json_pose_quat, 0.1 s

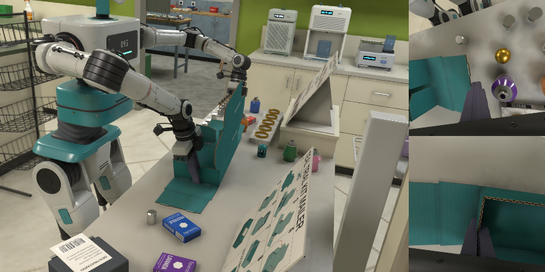R 462 -91 819, 22 21 -95, 3 97 22, 3. L 469 297 882, 0 -37 -93, 3 93 -37, 0. Base. Camera 764 -1118 1415, -25 89 -38, 95 30 8
{"right": {"position": [0.462, -0.091, 0.819], "rotation": [0.106, 0.025, 0.988, 0.110], "gripper": 0.003}, "left": {"position": [0.469, 0.297, 0.882], "rotation": [0.000, 0.013, 0.982, -0.187], "gripper": 0.000}, "base": [0.000, 0.000, 0.000]}

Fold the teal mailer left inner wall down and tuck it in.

{"right": {"position": [0.462, -0.089, 0.819], "rotation": [0.106, 0.022, 0.990, 0.086], "gripper": 0.000}, "left": {"position": [0.468, 0.288, 0.881], "rotation": [0.000, 0.014, 0.982, -0.188]}}
